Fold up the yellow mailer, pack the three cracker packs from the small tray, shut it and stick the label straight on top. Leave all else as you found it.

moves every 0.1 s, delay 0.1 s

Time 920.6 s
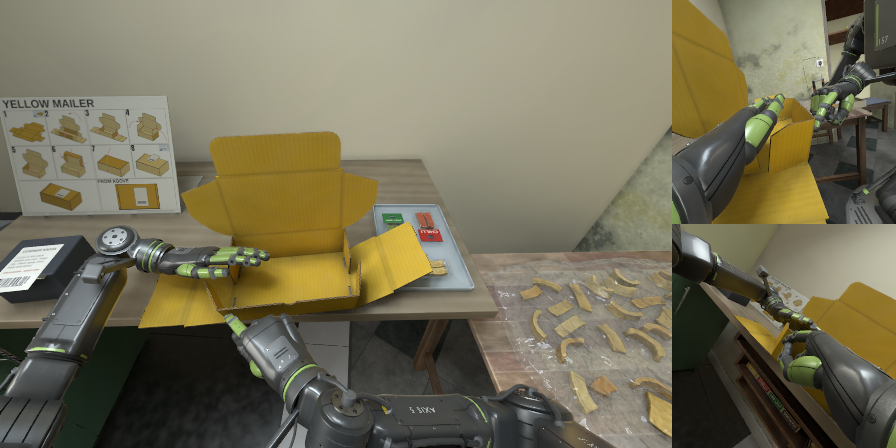C541 R463619307460579547449439560000t533578594i529608622m505540564r491537559l478538554e567621277 L446616327559571462420554475030t555396574i526357597m504347602r483355597l460376584e398606270 E497541

R503498503500498500500
R505497505500498500500i500502499 L501506499497500501500
R506496507499498499500 L500509500501500502500
R504496507498498498500i499503498 L499511501504500503500
R502495506497499498500 L499513503507500504500e497499498
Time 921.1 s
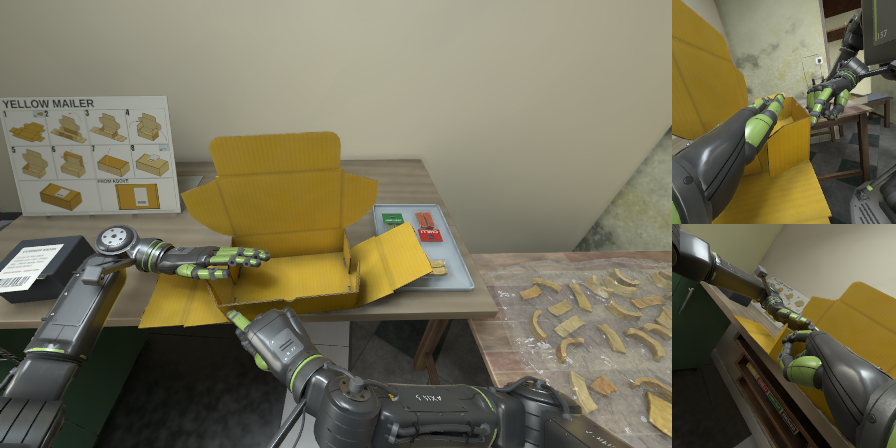C541 R464618309459580544446440558000t533578594i530608622m505540564r491537559l478538554e570619279 L446617328558574466419554478030t555396574i526357597m504347602r483355597l460377585e397606270 E497541

R501496504497500498500i498503499 L499514505509499505500
Ri498501500 L498514506510499505500
R501499501i498502500 L498513507510499505500l499502502
Ri499502499 L497512506509499505500l499503502
Ri499502499 L498511505507500505500l499502501
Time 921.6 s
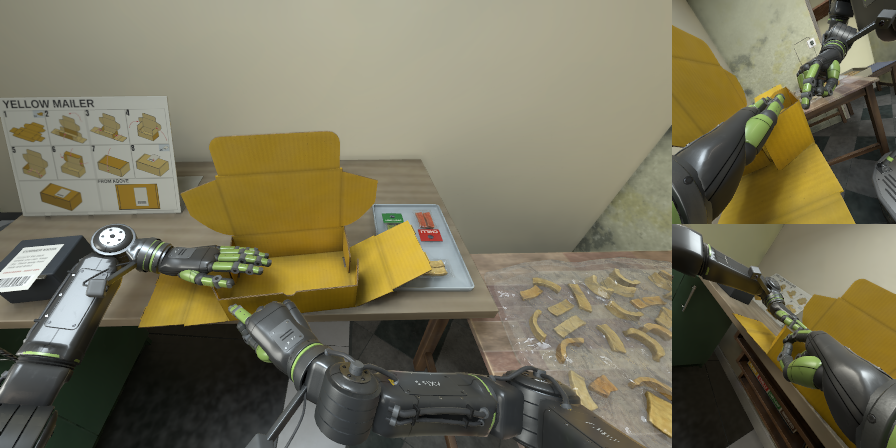C541 R464617311461582542444443560000t533578594i528610621m505540564r491537559l478538554e569617282 L445621332552584485415551490030t555396574i526357597m504347602r483355597l460378586e396606269 E497541

Ri500501500 L499510503503500503500l498501500
Ri501499501
Lt501501502l499499497
Ll499498496
Lt500501502l499497495
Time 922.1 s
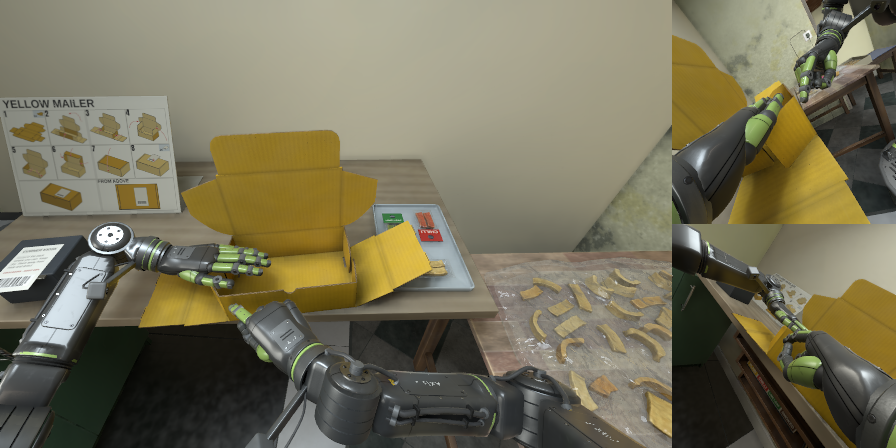C541 R464617311461582542444443560000t533578594i528610621m505540564r491537559l478538554e569617282 L444622334550586491413550494029t555395573i526357597m504347602r483355597l460380589e395606268 E497541

Lt502501502l499496494
R501499501 Lt502502502l499496493
Ll499496493
Lt502502502l499496492
Ll499497493
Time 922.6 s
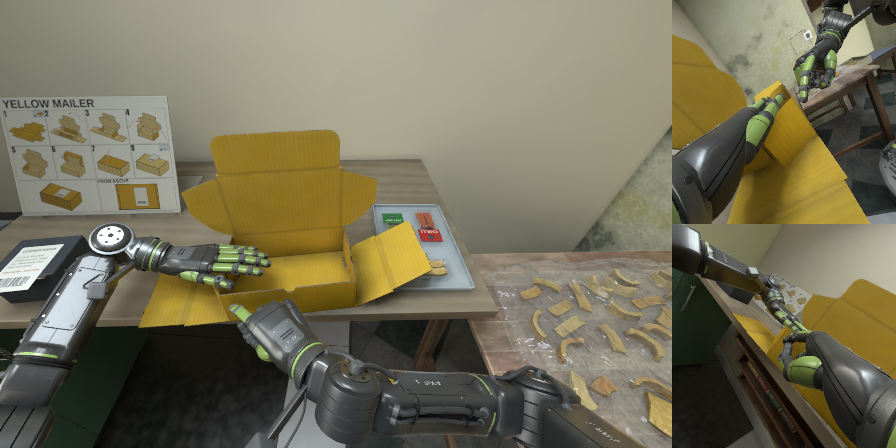C541 R465617311461582542444443560000t533578594i529610622m505540564r491537559l478538554e570617282 L444622334550586490413550493029t555396574i526357597m504347602r483355597l460376584e395606268 E497541

Lt503502502l499497493
Lt502502501l499497493
Lt502502501l499497493
Lt499500501l499498494
Lt495499502l499498495
